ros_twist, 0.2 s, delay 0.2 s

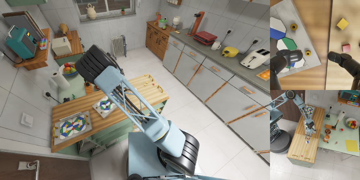R 645 323 68, 0 1 -100, 35 -94 0, 52, tips 0 -38 160, 30 123 158, 0 37 164, -30 122 159. Base. Camera 15 201 908, 62 -3 -79, -4 -100 0

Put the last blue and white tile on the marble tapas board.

twist: {linear: {x: 0.097, y: -0.220, z: -0.047}, angular: {x: 0.01, y: 0.00, z: -1.36}}
gripper: {position: 0.053}
thumb: {thumb_x: 0.000, thumb_y: 0.000, thumb_z: 0.000}
index: {index_x: 0.000, index_y: 0.005, index_z: -0.004}
middle: {middle_x: 0.000, middle_y: 0.000, middle_z: 0.000}
ring: {ring_x: 0.000, ring_y: -0.005, ring_z: 0.004}
cmd_vel: {linear: {x: 0.000, y: 0.000}, angular: {z: 0.00}}
